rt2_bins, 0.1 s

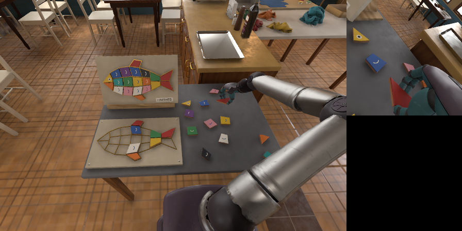R 617 -181 66, -2 -1 -100, 93 36 -3, 33, tips 15 22 124, 23 71 125, 6 68 125, -10 41 57, -21 40 52. Base. Head -3 52. Camera 17 148 704, 62 -3 -79, -5 -100 0

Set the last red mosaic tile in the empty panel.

0 119 141 128 127 130 153 207 128 128 128 128 128 128 128 128 128 128 129 127 128 128 128 128 128 128 128 128
